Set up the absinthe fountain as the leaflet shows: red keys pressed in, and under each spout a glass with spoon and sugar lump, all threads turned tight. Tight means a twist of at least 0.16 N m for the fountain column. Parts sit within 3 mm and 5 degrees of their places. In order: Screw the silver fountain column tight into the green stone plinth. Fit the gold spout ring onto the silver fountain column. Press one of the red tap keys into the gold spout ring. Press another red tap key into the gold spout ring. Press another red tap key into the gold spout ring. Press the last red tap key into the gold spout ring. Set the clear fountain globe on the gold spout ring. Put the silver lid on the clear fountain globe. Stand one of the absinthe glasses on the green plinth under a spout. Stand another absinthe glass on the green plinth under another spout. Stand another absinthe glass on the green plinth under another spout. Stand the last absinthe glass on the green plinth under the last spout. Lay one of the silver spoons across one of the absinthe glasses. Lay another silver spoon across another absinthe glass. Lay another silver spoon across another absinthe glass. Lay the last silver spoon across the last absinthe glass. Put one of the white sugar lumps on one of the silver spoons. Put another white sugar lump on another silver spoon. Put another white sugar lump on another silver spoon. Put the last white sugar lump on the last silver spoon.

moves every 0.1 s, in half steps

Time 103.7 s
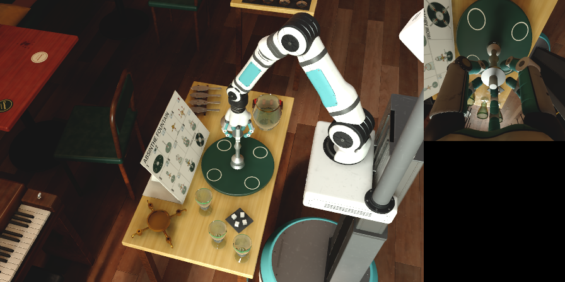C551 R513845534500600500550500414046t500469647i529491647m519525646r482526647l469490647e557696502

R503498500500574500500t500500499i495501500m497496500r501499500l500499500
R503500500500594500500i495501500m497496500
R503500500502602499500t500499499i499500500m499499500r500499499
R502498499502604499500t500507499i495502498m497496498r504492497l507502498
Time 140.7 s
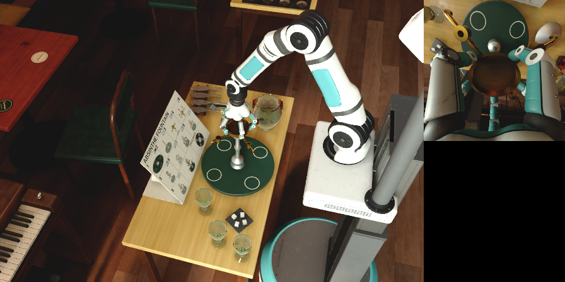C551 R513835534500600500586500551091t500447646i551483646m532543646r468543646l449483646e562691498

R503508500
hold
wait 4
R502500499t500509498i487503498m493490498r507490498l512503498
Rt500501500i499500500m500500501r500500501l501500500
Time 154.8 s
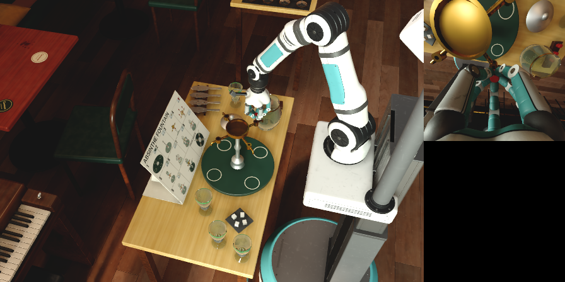C551 R533830545500600500586500551012t500486646i514495646m509512646r492512646l487496646e574686500

R500520497t500519487m483477480r517478481
R502520499
R503516500498500504500
R504508502498500507500
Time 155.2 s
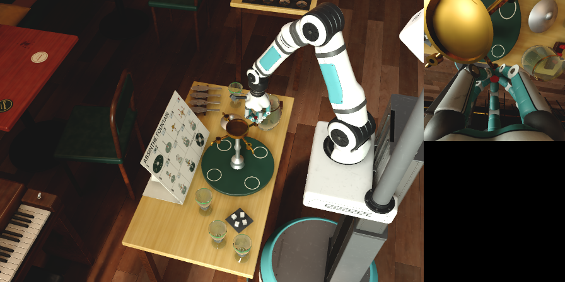C551 R533834545499600500586501551012t500487646i514496646m509512646r492512645l487496646e572688502

R507504502498500507500
R506506501498500507500
R506508501496500505500
R506510501496500505500
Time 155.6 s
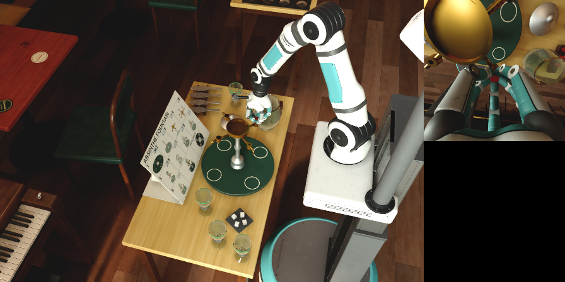C551 R534835546494600498586506551012t500487645i514496646m509512646r492512645l487496646e573688504

R503514500
R502516499
R502516499
Ri473509480r516478481
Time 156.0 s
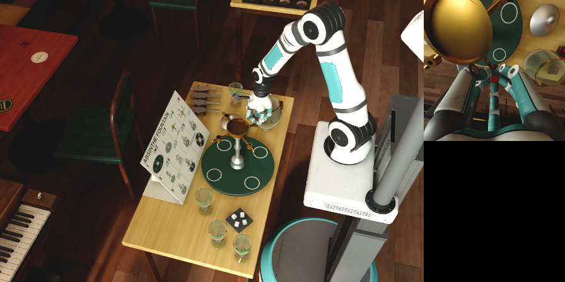C551 R534836546492600497585508551012t500487645i513496646m508512646r492512645l487496646e573688505

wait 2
R502504499
R502494499500500497500
R502492499501500494500
R499492498502500493500
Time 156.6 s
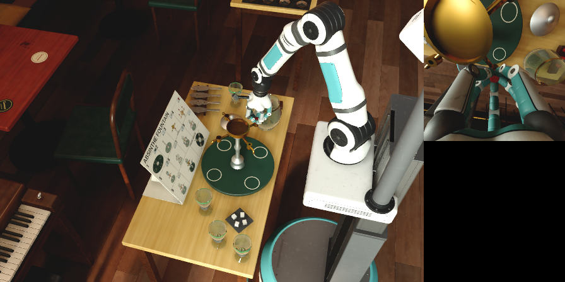C551 R533835545495600497586506551012t500487645i513496646m508512646r492511645l487496646e573688504

R499492498505500494500
R499492498505500494500
R499490498
R500488497500500497500
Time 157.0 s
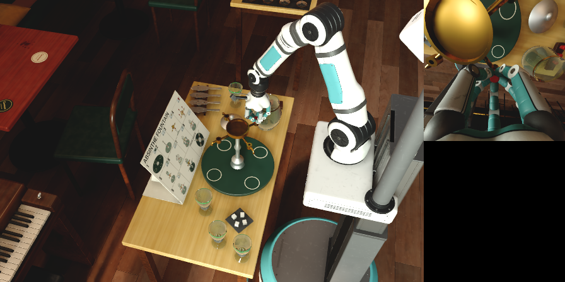C551 R533834545499600500586501551012t500487645i513496646m508512646r492511645l487496646e572688502

R502490499
hold
hold
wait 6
R504502502
